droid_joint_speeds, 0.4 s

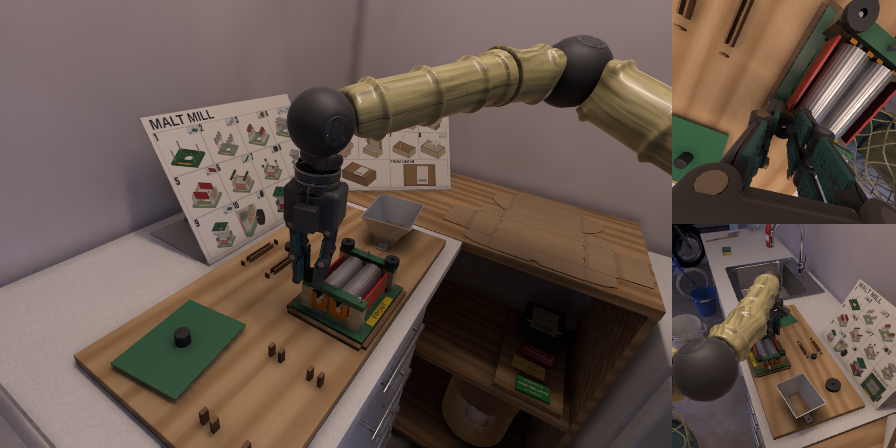R joints 112 33 70 99 -72 -80 -42, 755 -80 1016, 0 0 -100, -97 -23 0, 20. Torso joints 610. Base. Camera 519 312 1363, 40 -77 -50, -86 -50 9

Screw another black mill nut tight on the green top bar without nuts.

[0.13, -0.05, -0.19, 0.00, 0.11, 0.13, 1.93, 1.00, 0.002, 0.000, 0.000, 0.000]
